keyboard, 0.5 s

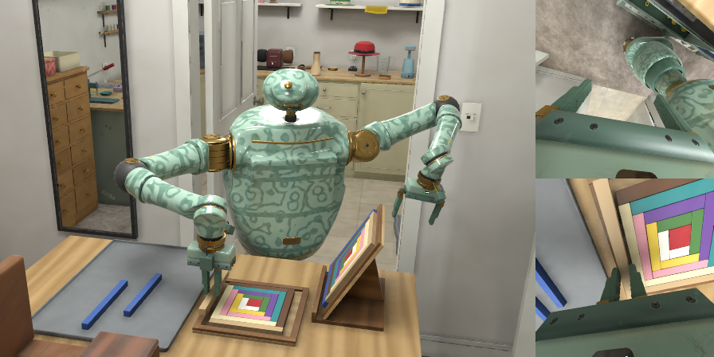R -126 742 1262, 0 100 1, 97 0 -23, 16. L 468 695 1642, -19 96 19, -98 -19 0, 110. Base. Camera 806, 1 33 94, 100 -2 0

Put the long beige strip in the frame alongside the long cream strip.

R> d2 f4 s3 q1 x7
